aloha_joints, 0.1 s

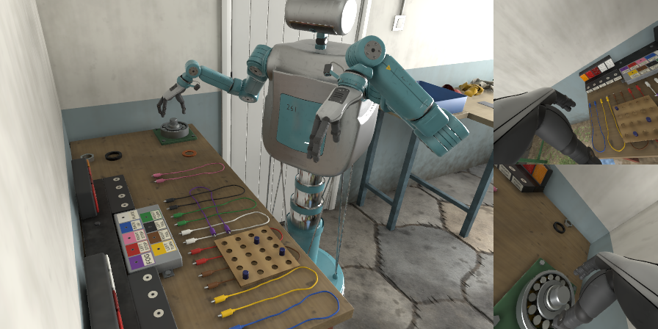R joints -36 30 73 115 52 -80 -6, 166 -650 968, -8 -7 -99, 83 -56 -3, 82, tips 15 -2 124, 21 95 127, 4 95 125. L joints 83 50 -42 113 65 -107 46, 489 265 1215, 0 0 -100, -100 0 0, 96, tips 15 12 123, 21 -106 124, 4 -106 125. Torso joints 355. Base. Camera 1197 582 1578, -69 -53 -49, -62 78 3
[1.450, 0.865, -0.726, 1.971, 1.128, -1.864, 0.810, 1.00, 0.015, 0.012, 0.123, 0.021, -0.106, 0.124, 0.004, -0.106, 0.125, -0.623, 0.519, 1.282, 2.000, 0.900, -1.392, -0.108, 0.85, 0.015, -0.002, 0.124, 0.021, 0.095, 0.127, 0.004, 0.095, 0.125, 0.355, 0.000, 0.000, 0.000]

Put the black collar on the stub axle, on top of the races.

[1.450, 0.865, -0.726, 1.971, 1.128, -1.864, 0.810, 1.00, 0.015, 0.012, 0.123, 0.021, -0.106, 0.124, 0.004, -0.106, 0.125, -0.623, 0.520, 1.282, 2.001, 0.900, -1.393, -0.107, 0.67, 0.016, 0.019, 0.125, 0.021, 0.091, 0.128, 0.004, 0.088, 0.125, 0.355, 0.000, 0.000, 0.000]
